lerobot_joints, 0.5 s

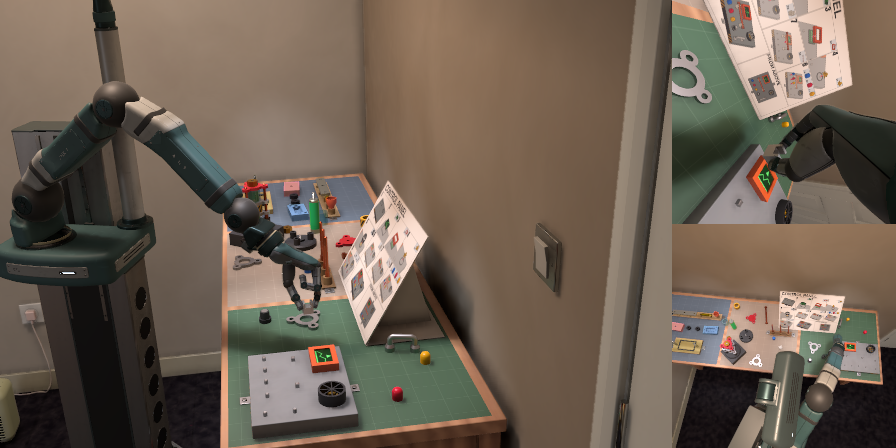R joints -84 42 95 -2 -40, 142 662 126, 41 21 -89, -42 91 1, 6, tips 15 32 124, 16 62 126, 7 45 63. Torso joints 656. Base. Camera 1521 1045 867, -91 -21 -36, -20 98 -4
{"j1.pos": -83.9, "j2.pos": 41.7, "j3.pos": 94.9, "j4.pos": -2.2, "j5.pos": -40.5, "grip.pos": 7, "thumb_x.pos": 15.5, "thumb_y.pos": 32.2, "thumb_z.pos": 124.2, "index_x.pos": 15.7, "index_y.pos": 62.2, "index_z.pos": 125.8, "middle_x.pos": 6.6, "middle_y.pos": 44.9, "middle_z.pos": 63.1, "t1.pos": 656.1, "forward.pos": 0.0, "left.pos": 0.0, "turn_left.pos": 0.0}

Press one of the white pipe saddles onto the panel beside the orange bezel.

{"j1.pos": -79.6, "j2.pos": 41.9, "j3.pos": 95.9, "j4.pos": -4.2, "j5.pos": -39.8, "grip.pos": 0, "thumb_x.pos": 20.0, "thumb_y.pos": 65.1, "thumb_z.pos": 109.3, "index_x.pos": 22.2, "index_y.pos": 29.6, "index_z.pos": 109.8, "middle_x.pos": 6.6, "middle_y.pos": 44.9, "middle_z.pos": 63.0, "t1.pos": 656.1, "forward.pos": 0.1, "left.pos": 0.0, "turn_left.pos": -0.1}
